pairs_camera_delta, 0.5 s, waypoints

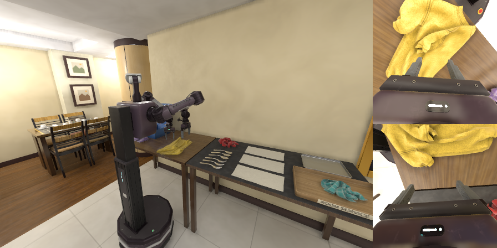R -4 110 1398, 2 96 27, 55 -23 80, 110. L -172 150 1490, 3 96 26, -100 2 2, 66. Base. Camera 656, -3 -96 -26

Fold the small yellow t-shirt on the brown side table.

R: position x=+0 y=-1 z=+1 rotation rx=-0.1 ry=+0.0 rz=+0.0 | L: position x=+18 y=+18 z=-6 rotation rx=+1.0 ry=+31.9 rz=+8.6 grip=-4 | base forward=+0 left=+0 turn_left=+0.0
